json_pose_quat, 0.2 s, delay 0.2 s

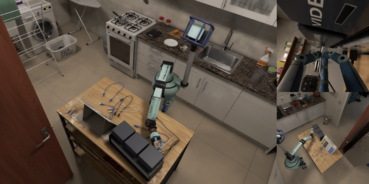R 749 446 147, 61 79 2, -23 20 -95, 3, tips 0 -12 147, 8 5 145, -1 7 143. Base. Camera 1492 717 1574, -57 -40 -72, -62 78 6
{"arm": {"position": [0.749, 0.446, 0.147], "rotation": [0.701, -0.622, 0.326, -0.125], "gripper": 0.003, "thumb": [0.000, -0.012, 0.147], "index": [0.008, 0.005, 0.145], "middle": [-0.001, 0.007, 0.143]}, "base": [0.000, 0.000, 0.000]}

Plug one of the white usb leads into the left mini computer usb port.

{"arm": {"position": [0.756, 0.446, 0.147], "rotation": [0.701, -0.621, 0.328, -0.125], "gripper": 0.021, "thumb": [0.000, 0.013, 0.131], "index": [-0.019, -0.011, 0.123], "middle": [0.019, -0.011, 0.124]}}
